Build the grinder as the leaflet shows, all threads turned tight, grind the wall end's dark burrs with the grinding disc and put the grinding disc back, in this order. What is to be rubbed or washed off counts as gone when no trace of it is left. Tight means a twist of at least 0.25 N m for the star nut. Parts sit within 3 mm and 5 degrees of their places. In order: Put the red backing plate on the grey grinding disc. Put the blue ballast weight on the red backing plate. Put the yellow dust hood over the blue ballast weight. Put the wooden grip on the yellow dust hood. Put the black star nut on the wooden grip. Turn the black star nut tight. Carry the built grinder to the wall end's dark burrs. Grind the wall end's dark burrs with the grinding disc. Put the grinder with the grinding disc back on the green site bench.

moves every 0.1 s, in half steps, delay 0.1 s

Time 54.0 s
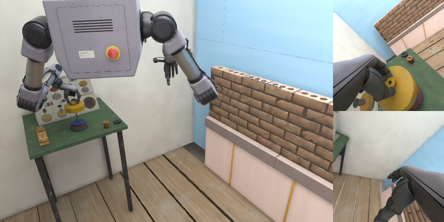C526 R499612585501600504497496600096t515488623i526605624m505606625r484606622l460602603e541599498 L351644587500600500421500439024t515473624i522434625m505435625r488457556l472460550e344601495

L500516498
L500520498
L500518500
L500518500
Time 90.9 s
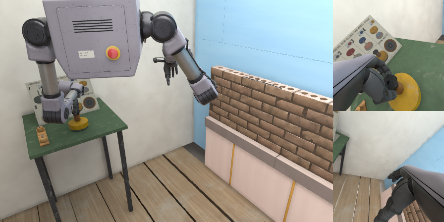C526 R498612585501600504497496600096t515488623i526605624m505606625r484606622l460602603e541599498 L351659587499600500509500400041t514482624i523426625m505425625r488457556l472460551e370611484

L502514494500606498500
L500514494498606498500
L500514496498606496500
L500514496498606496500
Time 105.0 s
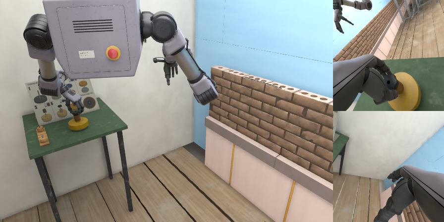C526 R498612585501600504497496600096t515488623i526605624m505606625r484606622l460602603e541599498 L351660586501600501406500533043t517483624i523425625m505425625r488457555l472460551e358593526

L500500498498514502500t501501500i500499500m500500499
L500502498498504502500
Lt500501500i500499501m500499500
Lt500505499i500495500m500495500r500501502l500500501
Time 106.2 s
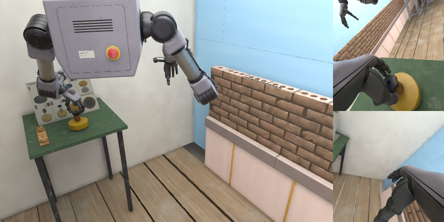C526 R499612585501600504497496600096t515488623i526605624m505606625r484606622l460602603e541599498 L351659586499600500400499505057t515489624i524418625m505417625r489460566l473463559e355596521

L504502498502398498500
L504500500502396498500
L502500500502396500500
L502500502502396500500
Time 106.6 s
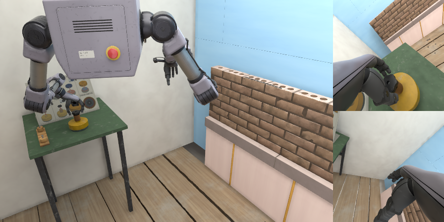C526 R498612585501600504497496600096t515488623i526605624m505606625r484606622l460602603e541599498 L351659586499600499425499434057t515489624i524418625m505418625r489460566l473463559e350603497

L504500502502396500500
L502500502502396500500
L502500504502398502500
L502500504502398504500
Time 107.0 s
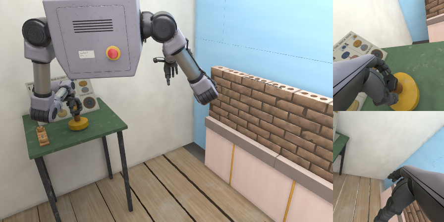C526 R499612585501600504497496600096t515488623i526605624m505606625r484606622l460602603e541599498 L352659586501600499495499400057t515489624i524418625m505418625r489460566l473463559e362609484

L502500504502398504500
L500500502500398502500
L500500504500396502500
L500500504498394504500
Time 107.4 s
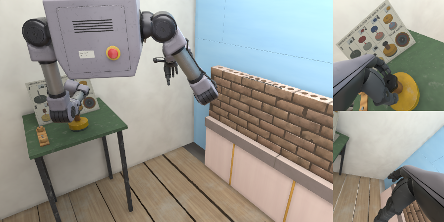C526 R499612585501600504497496600096t515488623i526605624m505606625r484606622l460602603e541599498 L352659587502600500566499425057t515489624i524418625m505418625r489460566l473463559e381612487

L500500504498394504500
L498500504498398502500
L498498502498398502500
L498498502498396502500
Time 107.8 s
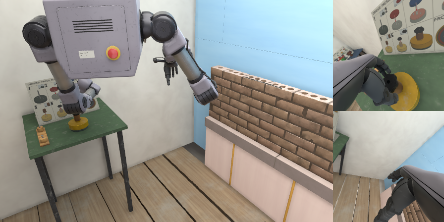C526 R499612585501600504497496600096t515488623i526605624m505606625r484606622l460602603e541599498 L351660587501600501600499495057t515489624i524418625m505418625r489460566l473463559e390609502

L498498500498396502500
L496498500498396502500
L496498500498398500500t500499500i500501500m500501500
L498496500496418500500t500495500i500505500m500504500
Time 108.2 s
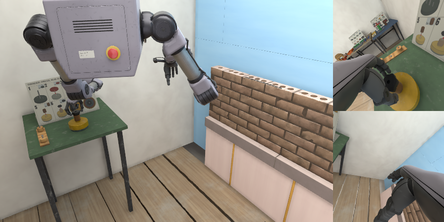C526 R499612585501600504497496600096t515488623i526605624m505606625r484606622l460602603e541599498 L351660587500600502575499566057t515489624i524418625m505418625r489460566l473463559e388600523

L500496498496444500500m500505500
L502498498498472498500t500495500i500505500m500505500
L500500498500490498500t500496500i500505500m500505500
L498498500500498500500t500496500m500505500
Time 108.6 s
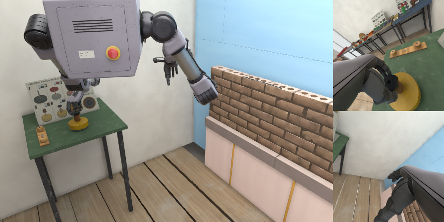C526 R499612585501600504497496600096t515488623i526605624m505606625r484606622l460602603e541599498 L351659587500600500546500589047t515484624i523422625m505423625r489460566l473463559e384593533

Li500501500m500501500
Lt502479497i499508499m500508498r500500498l500500499
Lt504464490i499516497m500516495r500500497l500500497
Lt505458485i498521495m500520493
Li498521495r500500497
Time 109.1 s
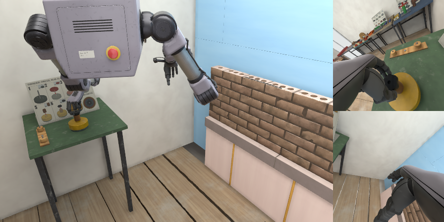C526 R499612585501600504497496600096t515488623i526605624m505606625r484606622l460602603e541599498 L351659587500600500546500589043t515482624i523424625m505424625r489460564l473463558e384593534

Lt505457484i498524494m500523492r500500497l500500498
Ll500500498
Lr500500497l500500498
Lt505457483l500499498
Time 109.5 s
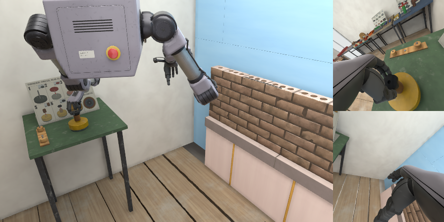C526 R499612585501600504497496600096t515488623i526605624m505606625r484606622l460602603e541599498 L351659587500600500546500589041t514481625i523425625m505425625r489460561l473463555e384593534

L498502502500506500500
L498512502500522500500r500499498l500499498
L500516502500544500500
L502516500500572500500
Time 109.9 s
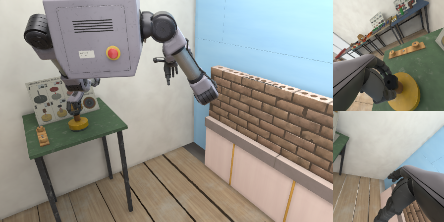C526 R499612585501600504497496600096t515488623i526605624m505606625r484606622l460602603e541599498 L350660587500600500552500585041t512481624i523425625m505425625r489460559l473462553e384593533

L502516500500592500500r500499498l500499499
L504516500500602500500
L504516500500600500500
L504516498500602498500
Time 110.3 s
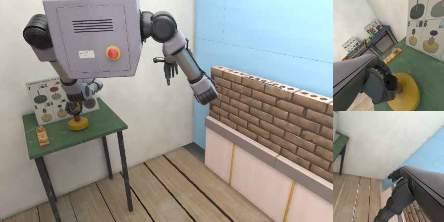C526 R499612585501600504497496600096t515488623i526605624m505606625r484606622l460602603e541599498 L351660588500600500592500538041t510481624i523426625m505425625r488458556l472461552e390603517

L504516498500602498500
L504516496500602500500
L504516496502602500500
L504516496500598498500
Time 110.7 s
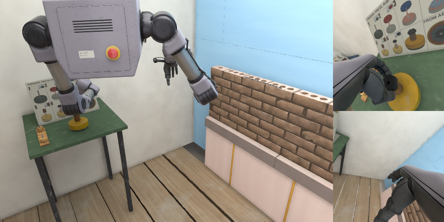C526 R498612585501600504497496600096t515488623i526605624m505606625r484606622l460602603e541599498 L351660587500600499593500463041t511482624i523427625m505426625r488458556l472461551e389610498

L504516496500600498500
L504516494500602498500
L504516494500602498500
L502516494500600498500
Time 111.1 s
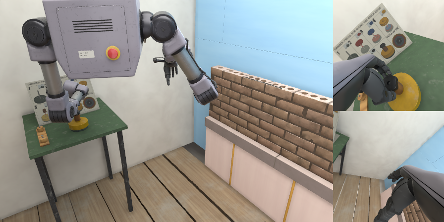C526 R498612585501600504497496600096t515488623i526605624m505606625r484606622l460602603e541599498 L351660587500600500543500410041t511483624i523427625m505427625r488458556l472461551e378612486

L502516494500602498500
L502516494500602498500
L502516494498600498500
L500516492498600498500
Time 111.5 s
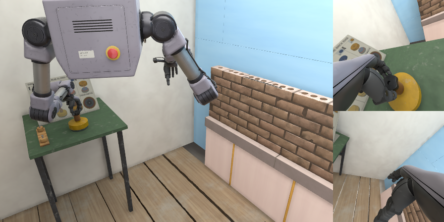C526 R498612585501600504497496600096t515488623i526605624m505606625r484606622l460602603e541599498 L351660587499600500468500405041t514483624i523427625m505427625r488458556l472461551e359608486

L500516492498602496500
L500516492498602498500
L500514492498592498500
L500514492498570498500
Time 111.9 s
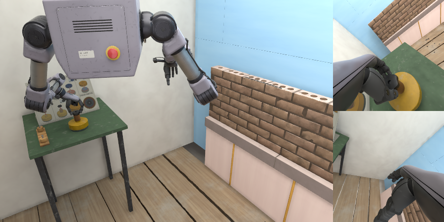C526 R498612585501600504497496600096t515488623i526605624m505606625r484606622l460602603e541599498 L351660587499600501412499452041t518482624i523425625m505427625r488458556l472461551e351602501

L500514490498546498500
Lt497457484m500519493r500499500l500499499
L502514488496510500500
hold
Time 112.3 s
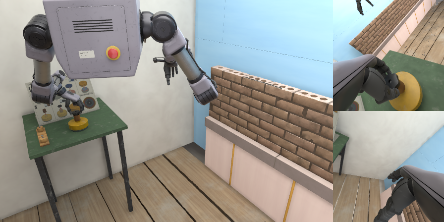C526 R498612585501600504497496600096t515488623i526605624m505606625r484606622l460602603e541599498 L351660587500600501401501484041t521482624i523425625m505427625r488458556l472460551e352599511

Lt495457484
L500514490500508500500
L500514490500520500500
L500514492498532502500
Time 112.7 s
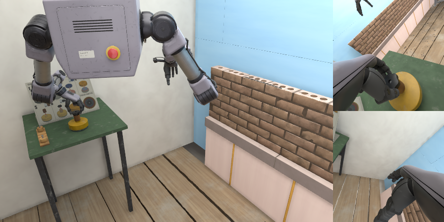C526 R498612585501600504497496600096t515488623i526605624m505606625r484606622l460602603e541599498 L351660587500600501401501486041t521482624i523425625m505427625r488457556l472460551e352599512

L500512494498536502500
L500512492498530500500t495457484
L500512492498520500500
hold
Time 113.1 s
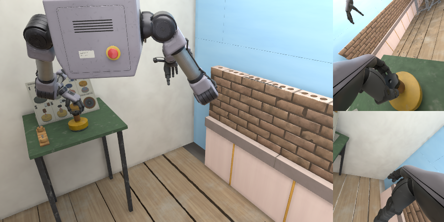C526 R498612585501600504497496600096t515488623i526605624m505606625r484606622l460602603e541599498 L351660587501600500400501507041t518482624i523425625m505427624r488457556l472460551e355596520

hold
Lt497464488i499519496m500515495
Lt497465489i499516497
Lt496485498i500506501m500507498r501504508l501502503
Lt494505503i502484503m500492502r501503535l502508520
Lt496524501i502476500m500473502r499470562l500494547
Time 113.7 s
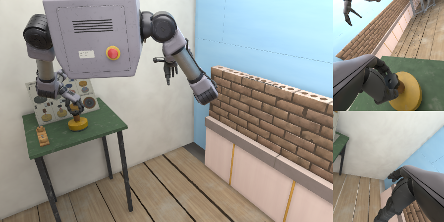C526 R498612585501600504497496600096t515488623i526605624m505606625r484606622l460602603e541599498 L351660587501600500400501509042t518482624i523424626m505427624r488458557l472460551e355596520

Lt498528498i503473497m500469501r496441557l492458554
Lt501523496m500477499r495440531l487436534
Lt501512497m500489498r496450512l489449509
Ll495475496
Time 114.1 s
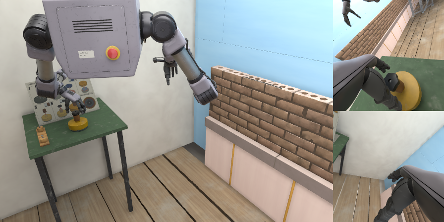C526 R498612585501600504497496600096t515488623i526605624m505606625r484606622l460602603e541599498 L350660587500600500401500510095t515507624i526398626m505397626r486418623l467428610e355596520

Lr499489498l498491496
Lr499494499l499494497
Lr500497500l499494497
hold
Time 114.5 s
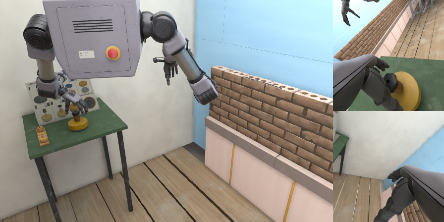C526 R498612585501600504497496600096t515488623i526605624m505606625r484606622l460602603e541599498 L351662586500600500401500510096t515513623i526395625m505393625r484394621l461401605e355596520

hold
hold
L500504500500482500500t500495501i500501500m500501500r500501500l500501501
L500506500500462502500t500491502i500504501m500505501r500504500l501503502
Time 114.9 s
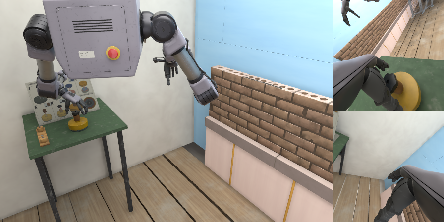C526 R499612585501600504497496600096t515488623i526605624m505606625r484606622l460602603e541599498 L351662586500600500400500509096t515512623i526395625m505393625r484394622l460397603e355596520

L500504496500438502500t500488501i499507500m500508500r501507500l501506503
L502502498502416500500t500488500i499507499m500510500r501509500l502507504
L502502498502406500500t500489500i499507499m500511500r501510500l502508504
L504500500502406498500t500494500i499507499m500511500r501511500l502507503
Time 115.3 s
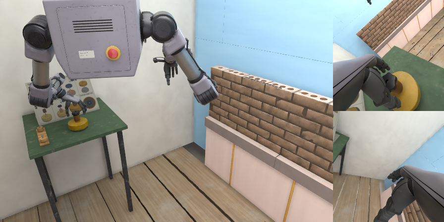C526 R498612585501600504497496600096t515488623i526605624m505606625r484606622l460602603e541599498 L351662586499600499409499458079t515498624i525406626m505403625r485402622l462404606e352601506

L504500502502404498500t500494500i499508500m500511500r501511500l502508503
L502500502502404500500t500495500i499505500m500505500r500505500l502508501
L502500502502404502500i499506500m500505500r500504500l501504501
L502500502502404502500t500495500i500503500m500501500r500503500l501503500
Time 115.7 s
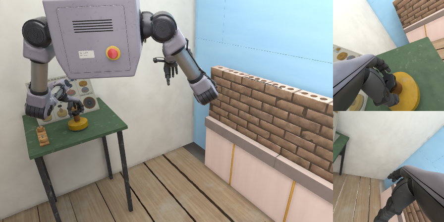C526 R499612585501600504497496600096t515488623i526605624m505606625r484606622l460602603e541599498 L351662586500600499460499408063t515491624i524413625m505414625r486413622l464415610e355607488

L502500502502402502500t500485499i499508500m500504500
L502500502502406502500t499500500i500501500m500501500
L502502502500404502500t500504500m500501500
L502500504500408502500t501507500
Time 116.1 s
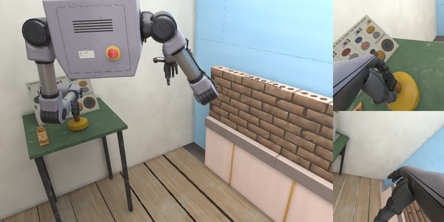C526 R499612585501600504497496600096t515488623i526605624m505606625r484606622l460602603e541599498 L351662586501600500532499405053t514485624i524419625m505417625r486416622l464416610e373612484

L502498504500428504500t500503500
L500500502500452504500t500501500
L500500502500476502500
hold
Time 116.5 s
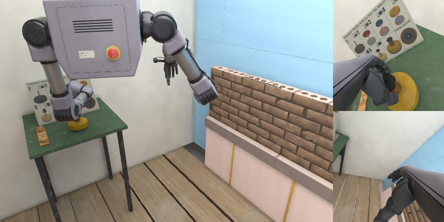C526 R499612585501600504497496600096t515488623i526605624m505606625r484606622l460602603e541599498 L351662587500600500572500430058t515490624i524417625m505417625r486416622l464416610e384612489

hold
hold
hold
L500504498t500498500i500502500m500502500r500502500
L498508498t500494500i500505500m500505500r500505500l501503500
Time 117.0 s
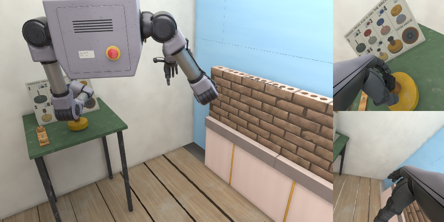C526 R499612585501600504497496600096t515488623i526605624m505606625r484606622l460602603e541599498 L352662587500600500572500431058t515490624i524417625m505417625r486416622l464416610e385612490

Lm500505500
L500502500t500495500i500505500m500505500r500505500l501503500
Lt500496500i500505500m500505500r500505500l501503500
Lt500496500i500505500m500505500r500505500
